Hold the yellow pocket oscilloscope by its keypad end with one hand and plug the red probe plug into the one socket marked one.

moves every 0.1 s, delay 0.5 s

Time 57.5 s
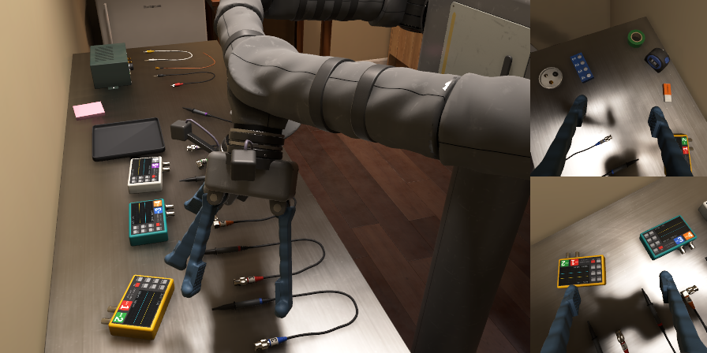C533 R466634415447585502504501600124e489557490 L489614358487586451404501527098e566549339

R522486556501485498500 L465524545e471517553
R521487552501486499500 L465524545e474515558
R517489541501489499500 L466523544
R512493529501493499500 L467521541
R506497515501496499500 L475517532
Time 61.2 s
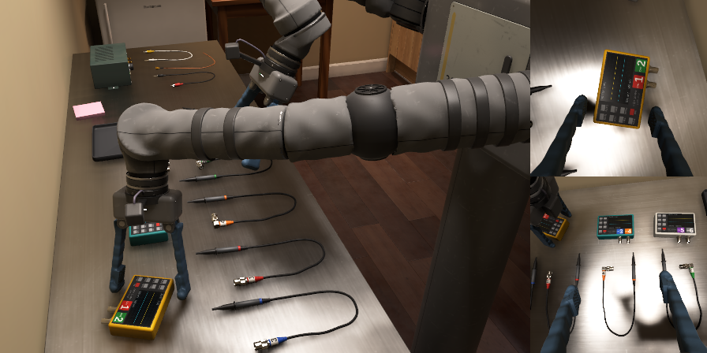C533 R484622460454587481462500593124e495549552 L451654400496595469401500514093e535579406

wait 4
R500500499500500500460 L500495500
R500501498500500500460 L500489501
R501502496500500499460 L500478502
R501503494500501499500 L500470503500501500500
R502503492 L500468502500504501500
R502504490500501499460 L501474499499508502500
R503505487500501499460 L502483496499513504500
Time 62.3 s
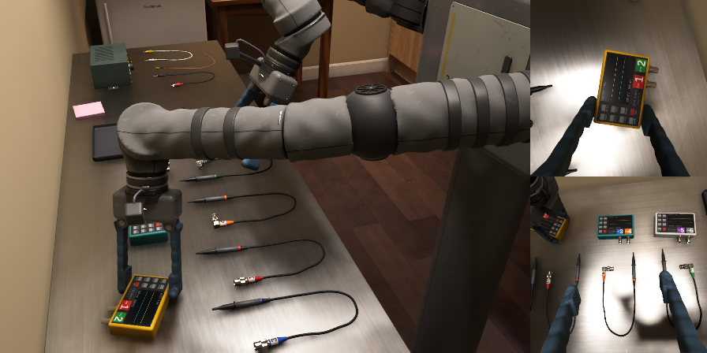C533 R484622460454587481462500593124e495549552 L451653400496595469401500514069e535579405

R503507485501501498463 L502491494499518505500
R504508483501501498500 L502496493499520505500
R503508481501501498500 L502497492498521505500
R503508481500501498500 L502498493498521505500
R504509480500502498500 L502498493498522506500
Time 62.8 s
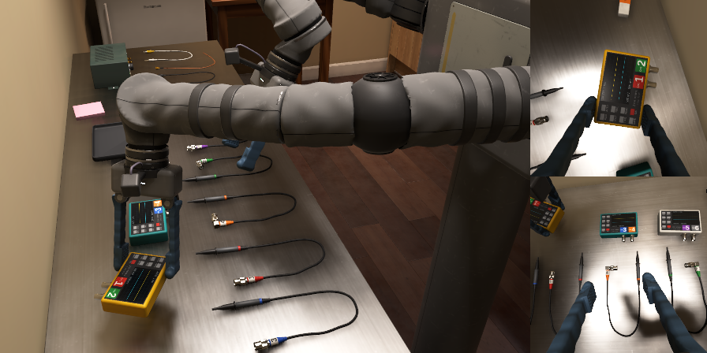C533 R485624457455587482463500593070e493549548 L451642400492594468402498521069e535571396

R504509481500502498500 L502498493499522506500
R504509480501501498500e495501474 L502497493499522506500e517505463
R504508480501501498500 L502497493498521506500
R504508480501501498500 L502498493498521506500
R504509481500502498500 L502498493498522506500
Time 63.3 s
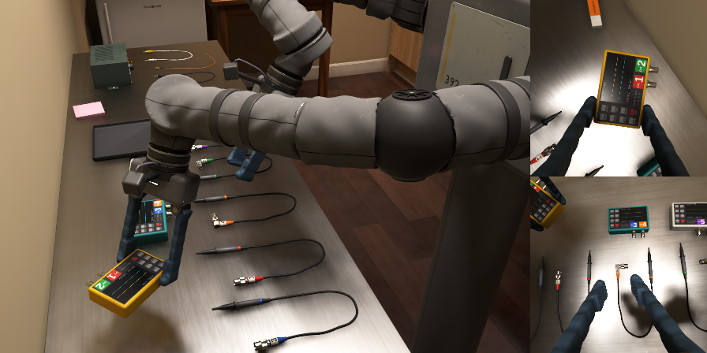C533 R486627449457589484465500594038e490550538 L452640397474592471414492551069e540568376

R504509481500502498500 L502498493498522506500
R504509480500501498500 L502497493498522506500
R504508480501501498500 L502497493498521506500
R504508480501501498500 L502498493499521506500
R504509480500501498500 L502498493499522506500
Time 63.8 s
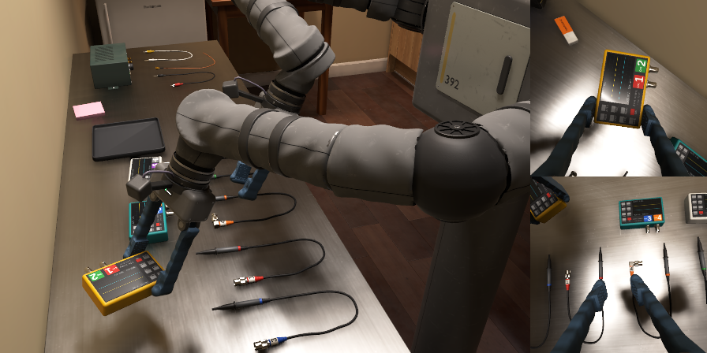C533 R488631440460590486467500594038e487552526 L453639394457588481438487577069e547569359

R504509481500501498500 L503498493498522506500
R504509481500502498500 L503497494498522506500
R504508481501502498500 L503498494498521506500
R504508480501501498500 L503498493499521506500
R504508480500501498500 L503497493499521506500
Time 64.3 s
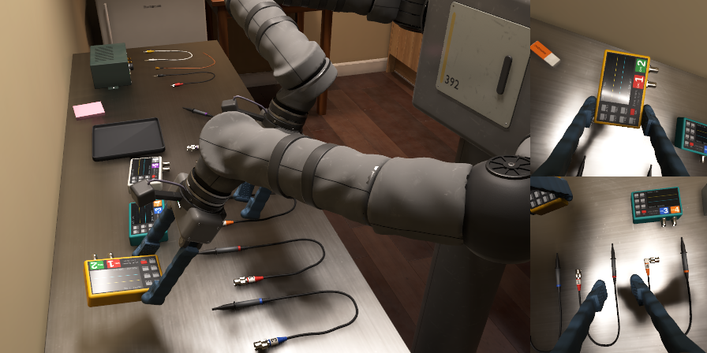C533 R490635431462592488470500595038e486554515 L454638391445583495469485594069e556572347

R504509480500501498500 L503497493499522507500
R504509480500502498500 L503497494498522507500
R504508481500502498500 L503498494498522507500
R504508482500501498500 L503497494498521506500
R503508484500501498500 L503498493498521506500
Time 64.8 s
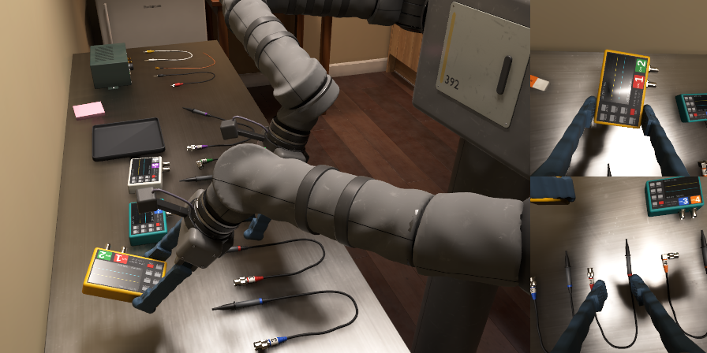C533 R492639422465593490472500596038e486558506 L455637388439578513504486599069e565575338

R502507485 L504497493498522506500
R502505487500501499500 L504498493498522506500
R502504490 L504498494499521506500
R502503492500500499500 L504498494499520506500
R502503495500500499500 L503498496499516505500
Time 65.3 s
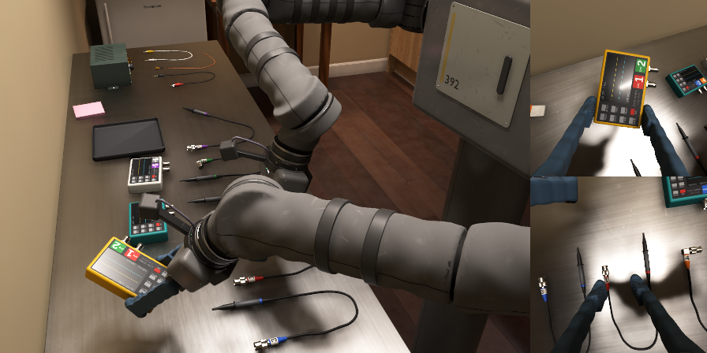C533 R493644413469595491474500597038e488562495 L457636385440573534541492591069e573578332

R501502496 L502498497499511504500
hold
L501499500500502501500
hold
L500500500
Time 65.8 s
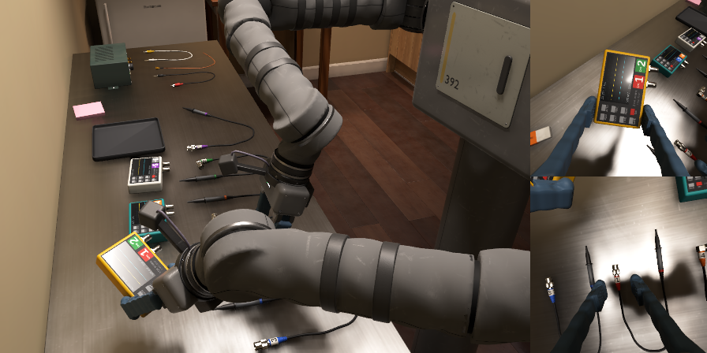C533 R494646408470595492475500597038e489564490 L458635382447569550568499573069e574583331

hold
R500500500501500500482
R500501500501500498500
R500503500501500495500
R499507500502500490500
R500510500503500485500
R500512500504500483500
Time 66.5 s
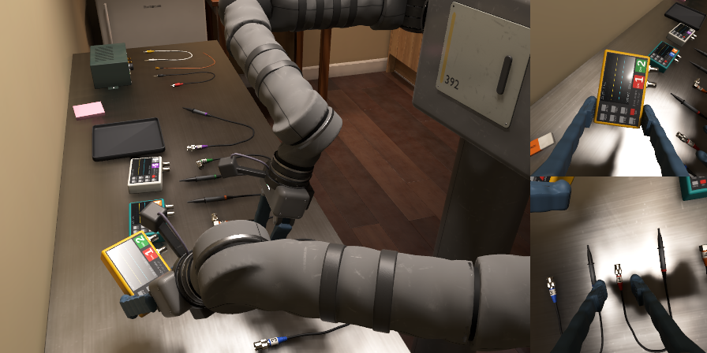C533 R494646407470595492475501597038e489564490 L459635382449568552571500570069e574584332

R500513500504500483500
R500514500503500486500
R500515500502500491500
R500514500501500495500
R500512500
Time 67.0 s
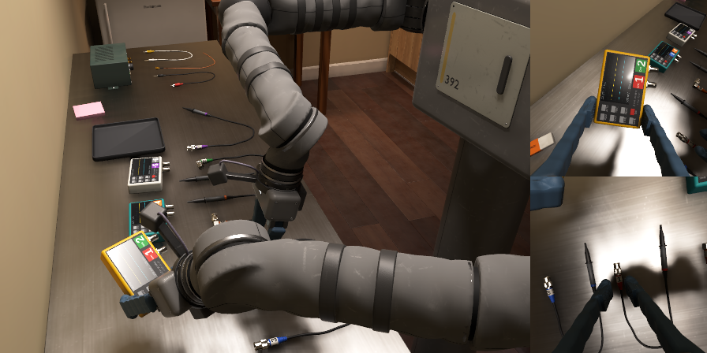C533 R494649407483599495475500597020e489568491 L459635382449568552571500570069e574584332

R500508500
R500504500
R500503500
hold
hold
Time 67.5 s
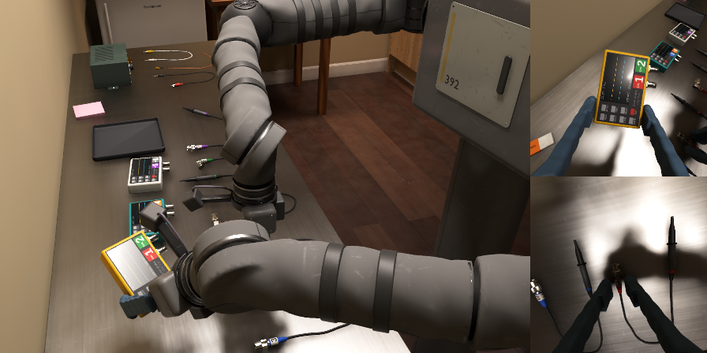C533 R494655408500600500475500597020e489574489 L459635382449568552571500570069e574584332

R500503500500500500490
R500503500500500500490
R500503500500500500490
hold
R500503500500500500486
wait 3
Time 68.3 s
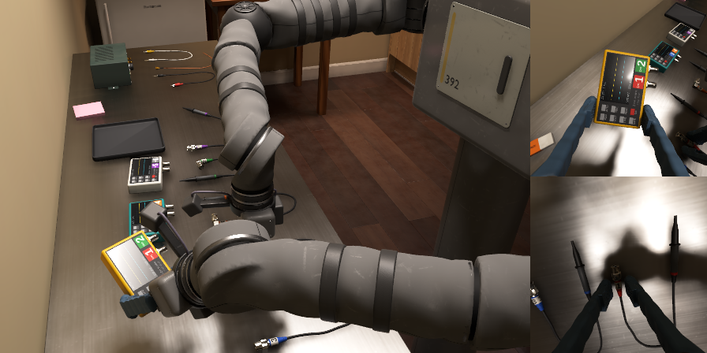C533 R494656407500600500476500597020e489574489 L459635382449568552571500570069e574584332

hold
hold
hold
hold
R501499500 L502500502500501500500
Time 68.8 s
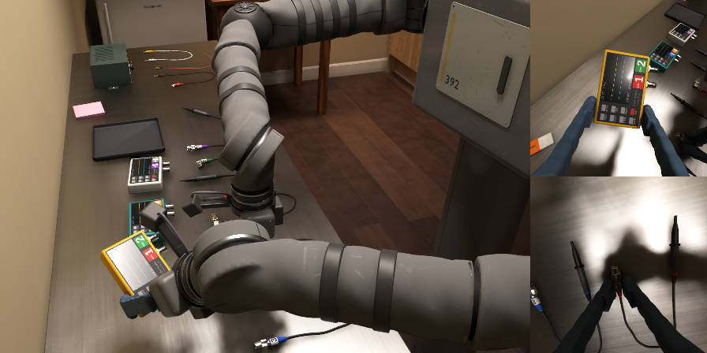C533 R494656408500600500476500597010e489574489 L459635382449568552571500570069e574584332

R500496500 L504500504500502500500
R500489501 L507500508500504500500
R499482502499498499500 L511499511500505500500
R497476505496494498500 L515499516500507500500
R494472509494491497500 L518499519500508500500
R491469514491487495500 L519500520501509500500
R490466516490485494500 L518500519501508500500
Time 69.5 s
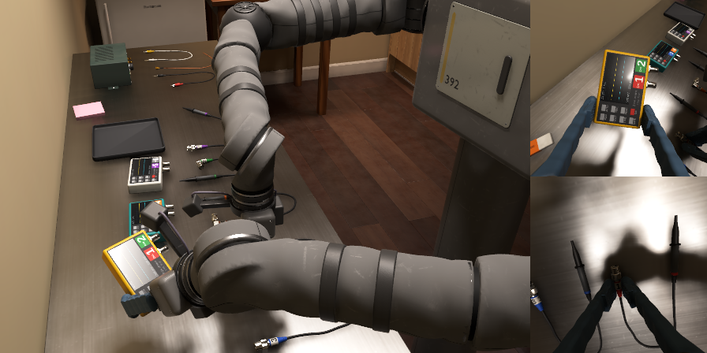C533 R494656407500600500475500597009e489574489 L459635383449568553572500569069e574584332

R490466517489484494500 L516500515501506500500
R490467516490484494500 L513499512500504500500
R490473513491487495500 L510499508
R490480508494490496500 L507499506
R492489503496494497500
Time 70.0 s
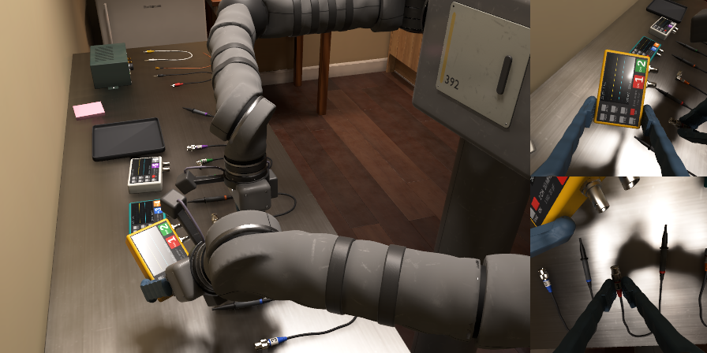C533 R492644411505600491463510593009e486568502 L467635390456568558580500560069e576584330

R495495499 L502500502
R497499499
hold
hold
hold
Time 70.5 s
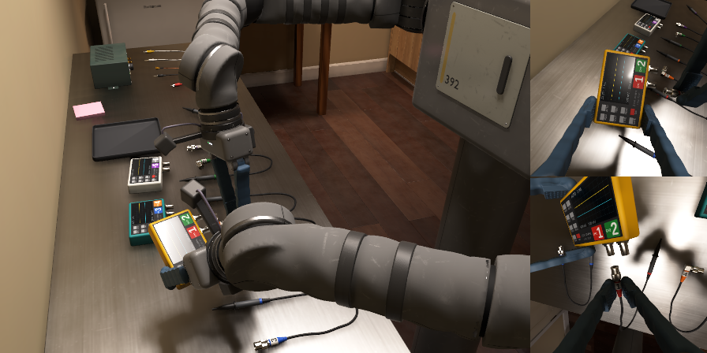C533 R488632417515597480447525581009e485566513 L472635395458568560582500557069e578584329

R499499499
R497499498500499501500
R496499497
R496500497
R496500497
R496500497
R496500497
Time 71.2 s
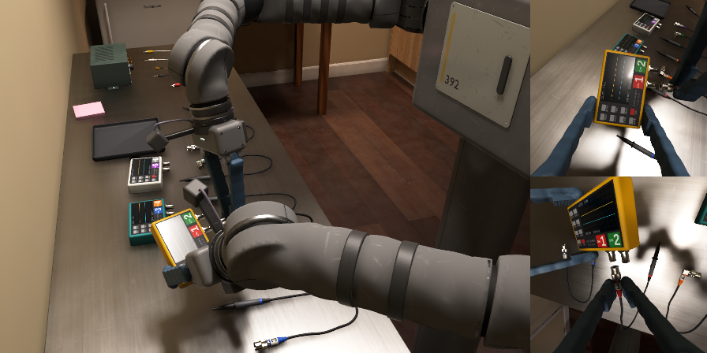C533 R486630417516596479446527580009e485566513 L472635395459568560582500557069e578584329

R496500497
hold
L501499501
hold
hold
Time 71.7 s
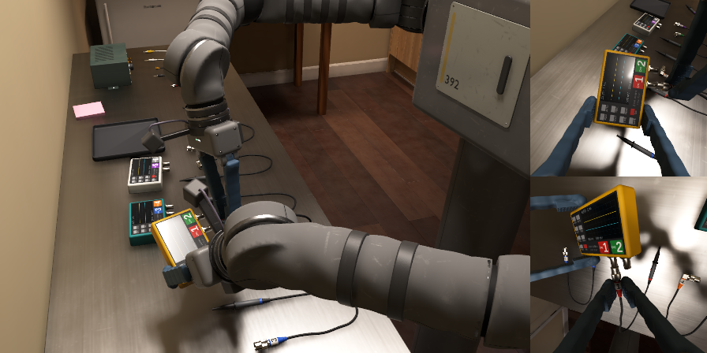C533 R484630415516596479445526579009e485565512 L472635395459568560582500557069e578584329

R500500500497500498500 L501500502502501501500
R501500501494500496500 L501501502503501502500
R501500501490500493500 L500502502505501503500
R501500500487500491500 L500502502506501504500
R500500499486500490500 L499502502506500504500
R500500499486500490500 L499501502506500505500
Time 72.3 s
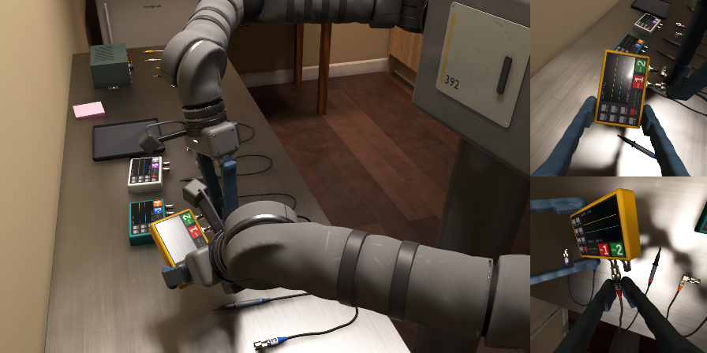C533 R484630415516596479445526579009e485566511 L472635395458568560582500557069e578584329

R500499499486500490500 L500501502506500504500
R500500499486500490500 L500502502506501505500
R500500499487501492500 L499502502506501504500
R500500499490501493500 L500501501505500503500
R497500499494500496500 L500500501
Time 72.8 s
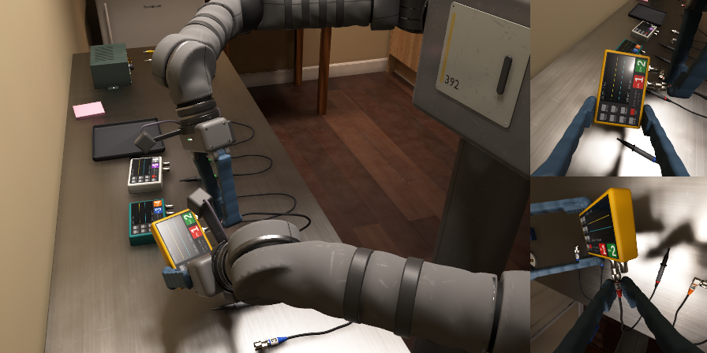C533 R484630415526590465449543574009e485573519 L472636396456562565583500556069e580588329

R495500497498498498500
R493500496
R491500495500498500500
R490500494499499500500 L502500503501502501500
R490500494499499499500
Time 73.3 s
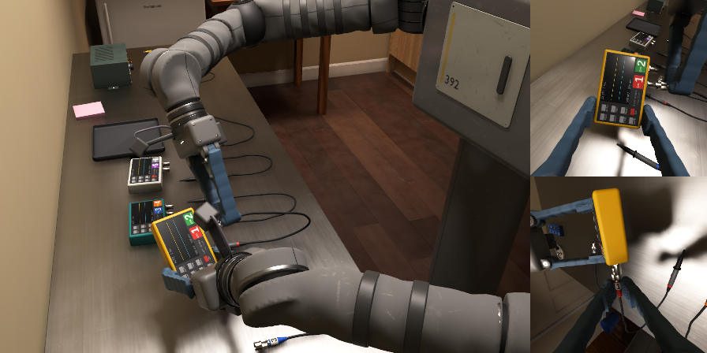C533 R484630414538576447457565562009e487584527 L471637396452553570582500557069e583595329

R492500495
R494500497
R498500500499501501500
R501500502499502501500
R503501503
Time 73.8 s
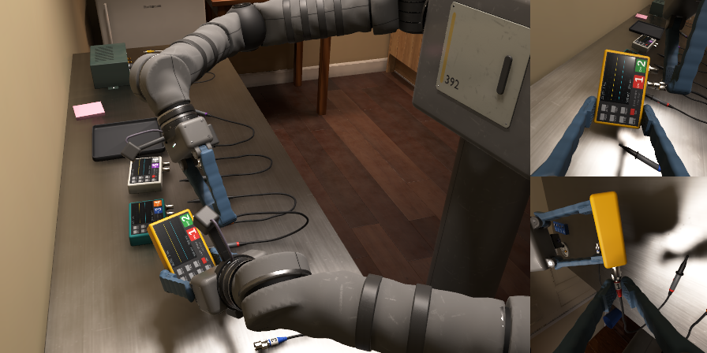C533 R482630413542574448456567560009e487584525 L470637395450553569581500559069e583595329

R504500503500502501500
R503500502
hold
hold
hold
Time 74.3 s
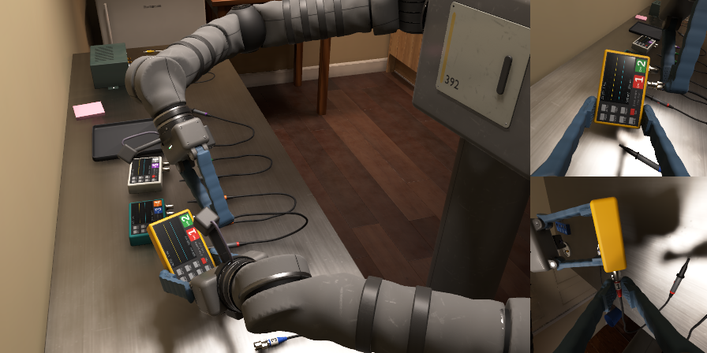C533 R482630413542573447457568559009e487584524 L470637395450552569581500558069e583595329

R500500500500500500511
hold
hold
hold
hold
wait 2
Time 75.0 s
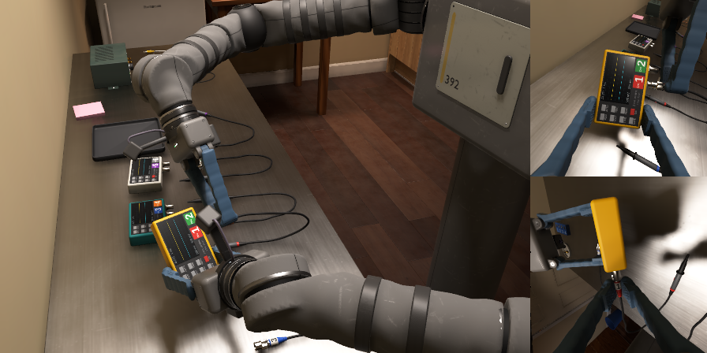C533 R483630414541573446458568560009e487585526 L471637396452552570583501556069e583596329

hold
R499500500503501503500 L501499499499500499500
R499500499507502505500 L501498499498500498500
R499500499511501508500 L501497499496500497500
R498501499514500510500 L501497499494500496500
R497500499515500511500 L501496499493500495500
R497500499516500511500 L502497498493500495500
R497500499516500511500 L501496498493500495500
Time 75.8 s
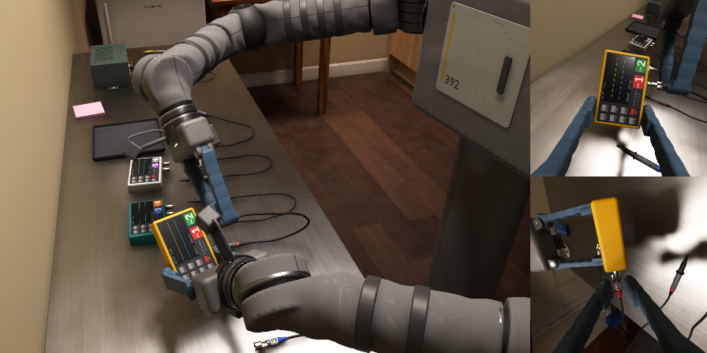C533 R483630414539575447457566562020e487583526 L471637396452553570583500556069e583595329

R497500499516500511500 L501497498493500495500e491480500
R497500499514500510500 L501496498494500496500
R498500499511500508500 L501497498495500497500
R498500500507500505500
hold
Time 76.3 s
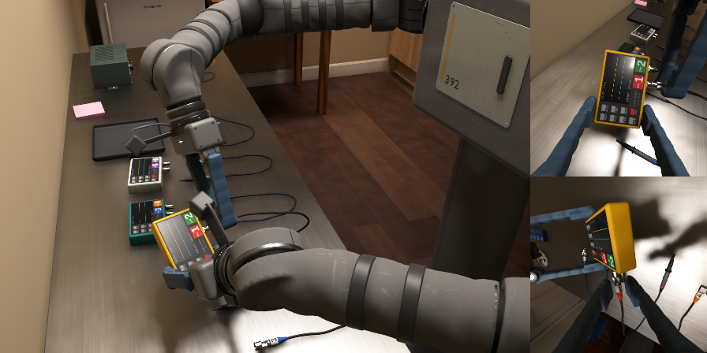C533 R482630413528588463450547573020e486574518 L472636396455561565583500556069e580589329

hold
hold
R501500499500500500480 L500499500
hold
hold
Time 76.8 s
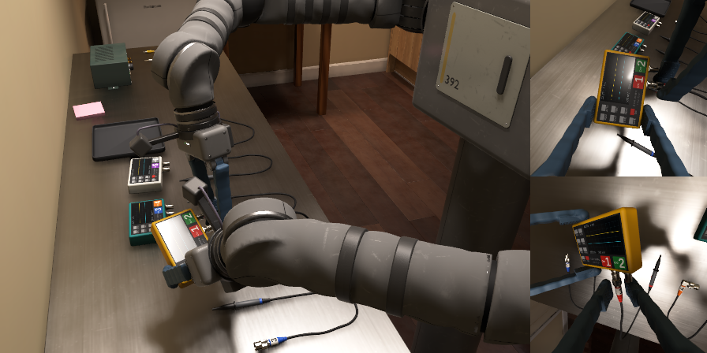C533 R481630413515597481445524580020e486565507 L472635395459570559583500556069e577582329

R500500500
hold
hold
hold
R500500500496500498500 L500500500502500501500
R500500500492500494500 L499501501504500502500
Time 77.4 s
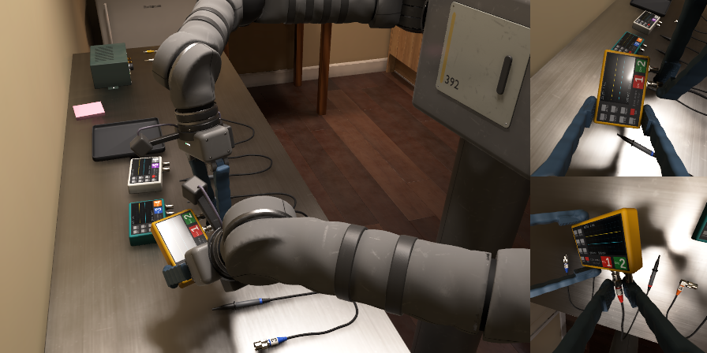C533 R481630413515597482445523580013e486564507 L472635395459570559583501556069e577582329

R500500500487500491500 L499502502506500504500
R500500500484500488500 L499503502508500505500
R501500499482500488500 L499503502509500506500
R501500499481500487500 L499503502509500506500
R501499499481500487500 L499502502509500506500
R501499500481500487500 L499502502509500506500
R500499500481501487500 L499502503509500506500
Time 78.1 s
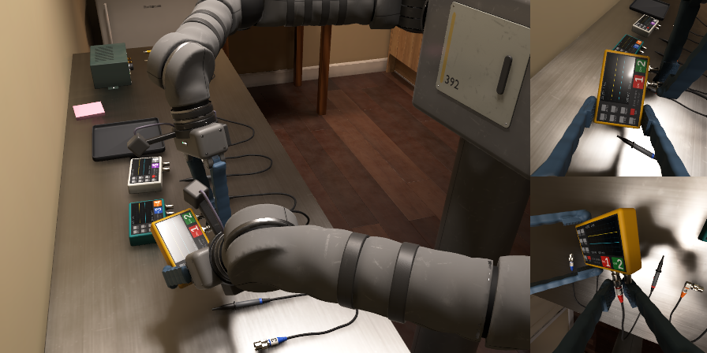C533 R481630413522593471447537576012e485571514 L472636395457565562583500556069e579586329

R500500500482501487500 L498503503509500506500
R500500500482501487500 L498502502509500506500
R500500499481500487500 L498502502509500506500
R500499499481500487500 L498502502509500506500
R500499500481500487500 L499502503509500506500
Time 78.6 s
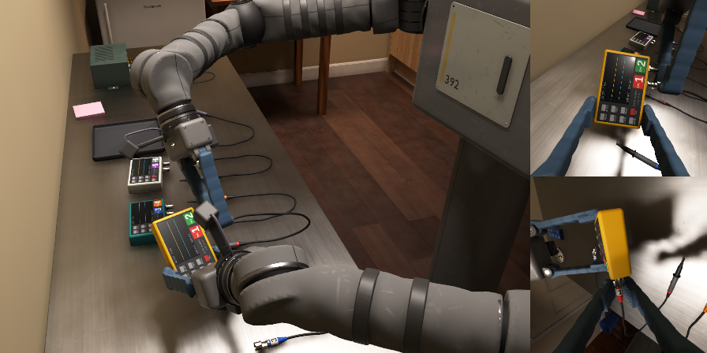C533 R481630412540574446458567560012e488586526 L471637396452552571583500556069e583596329

R501499500482501487500 L499502503509500507500
R501500500482501487500 L499502503509500506500
R500500500484501489500 L498502502508500505500
R500500500487500491500 L499501501507499504500
R502500501492500495500
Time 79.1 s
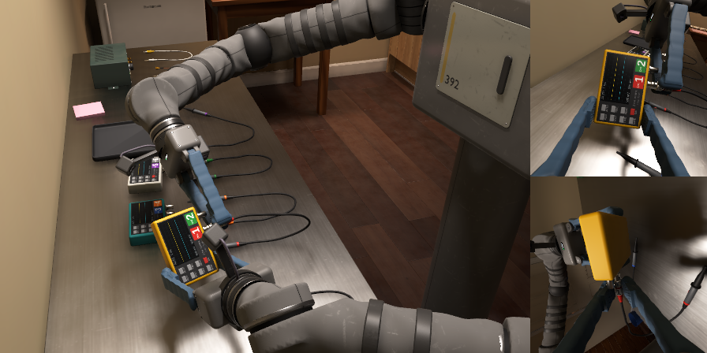C533 R481629412552545428474589537012e492600530 L470638398448538577583500556069e586605332

R504500503
R506500504499500499500
R507500505
R506500504
hold
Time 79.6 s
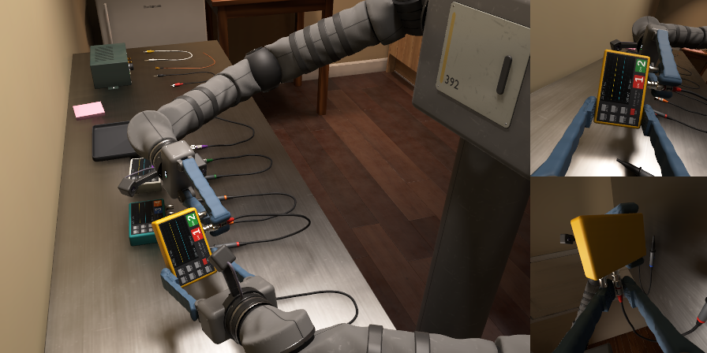C533 R481629412557516420491599514012e497611528 L470639399445525580583501556069e588613336

L496499495501498500500
hold
hold
R501500500500499500516
R499500498
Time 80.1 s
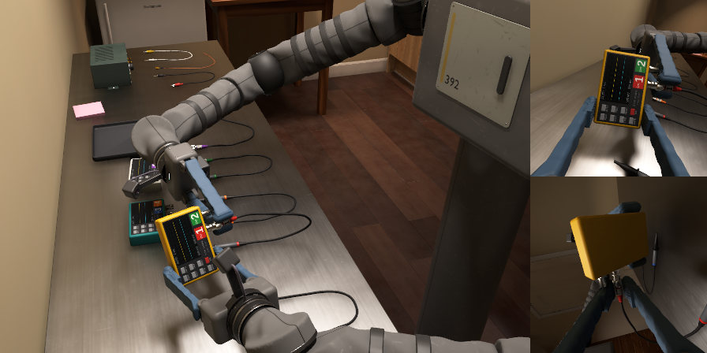C533 R482629413557514419492599512012e498612530 L470639400446524581583501555069e588613336

R499500498
hold
hold
hold
L501500500
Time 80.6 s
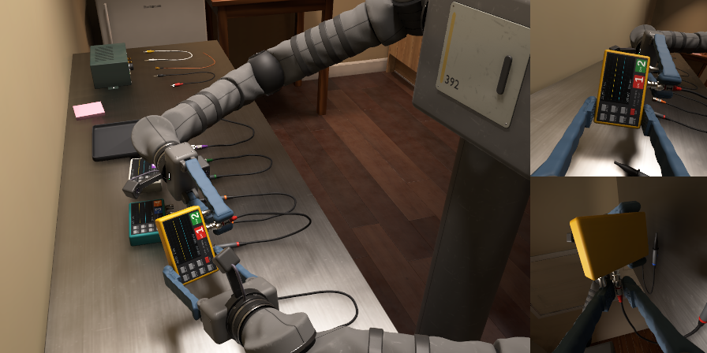C533 R482629413557514419492599512012e498612530 L470639400446524581583502555069e588614336

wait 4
R498499505
R495498511
R491497521 L499500500498501499500
R489495528501500502500 L497500499496501497500
R491494532504502506500 L495501496491502495500
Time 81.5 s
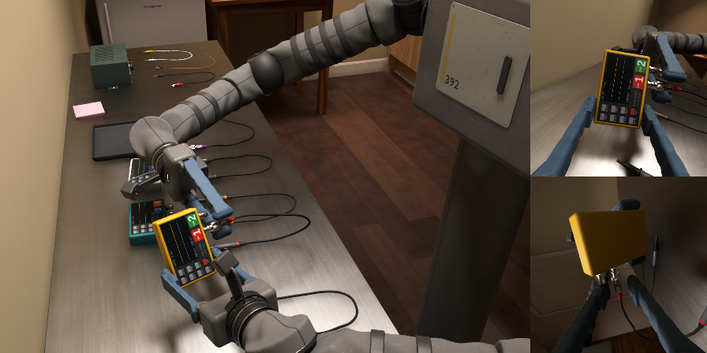C533 R482629412557514419492599512028e498611529 L470639399445523580582501557069e588614336

R495493531507503510500 L493502494487503492500
R499493529510504514500 L492502492484503491500
R501493527512504517500 L491503491483503490500
R501492526513504518500 L491503490482503489500
R502492525513505518500 L491503489481503489500
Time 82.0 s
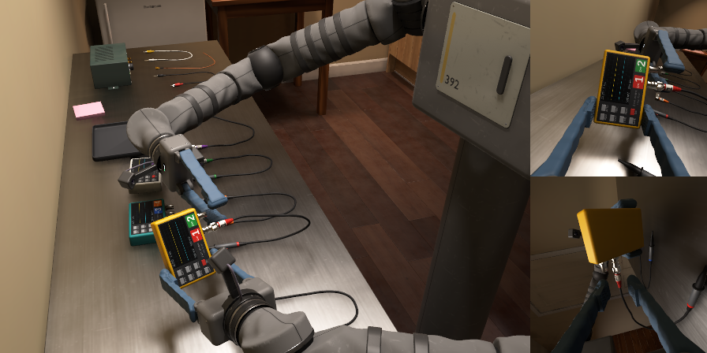C533 R479628420557516419490599513028e498610533 L469639398446527580583501556069e587612335

R502492526513505518500 L490502490481503489500
R502492526513505519500 L491502489481503490500
R502492526513504519500 L491502490481504490500
R501492526513504518500 L491502489481504489500
R501492526513505518500 L491502490481503489500
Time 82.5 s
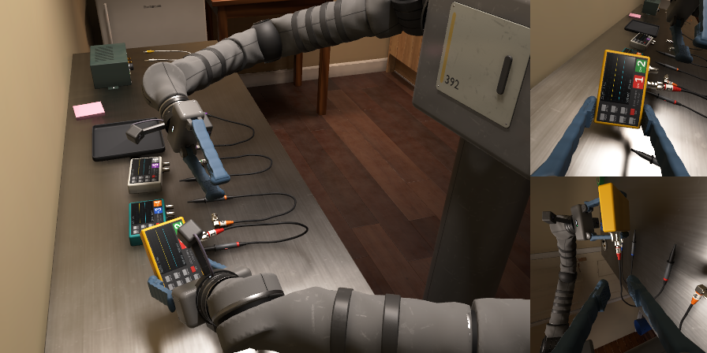C533 R479624434542544421467589532028e499597554 L465641394457557570586502551069e575594334

R501492526513505518500 L490502490481503489500
R502491525512505518500 L491502490482503490500
R501492524512504517500 L491503490483503490500
R501493519510503513500 L493508492486502492500
R500495513507502509500 L495514495490502495500
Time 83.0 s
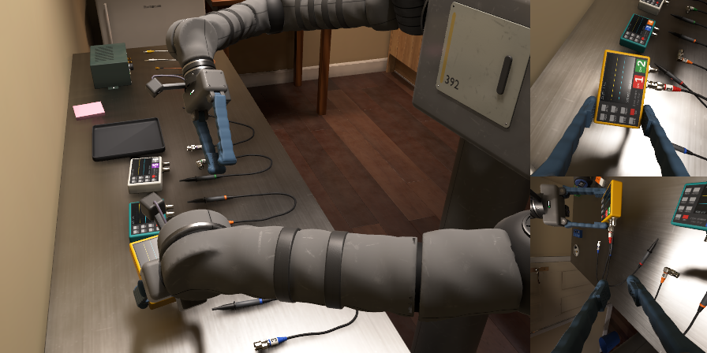C533 R479621445522567429448570550028e502587564 L461643390471579554589502545069e564582340

R500498507 L498520497494501497500
R500499503501501502500 L499522498
L500519499
L500513500
L500508500
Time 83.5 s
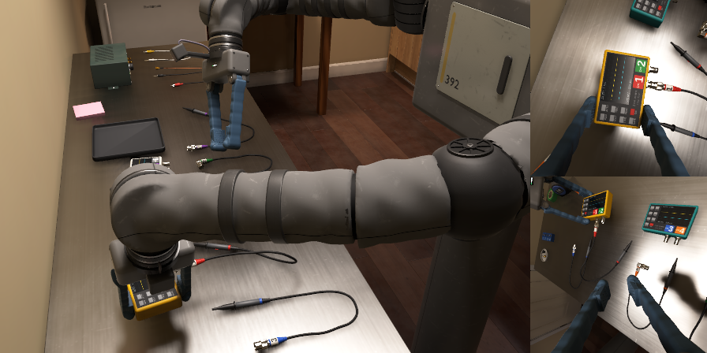C533 R480618455499581441438545564028e505577572 L457645386486594532591500541069e550572355

L500504500
hold
hold
L500500500
hold
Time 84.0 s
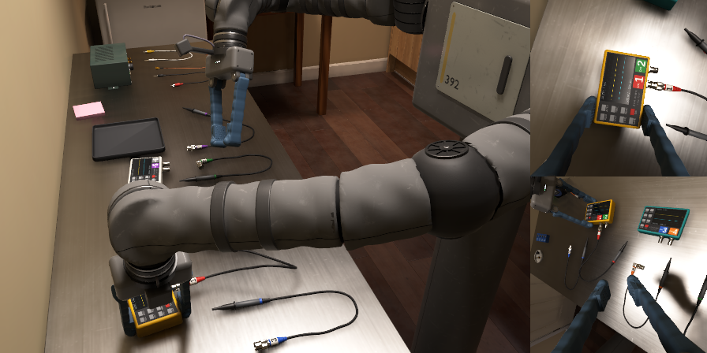C533 R480617456495582443437542565028e506576573 L457653385488595529591499541069e547576360

hold
L500500500500500500519
hold
hold
hold
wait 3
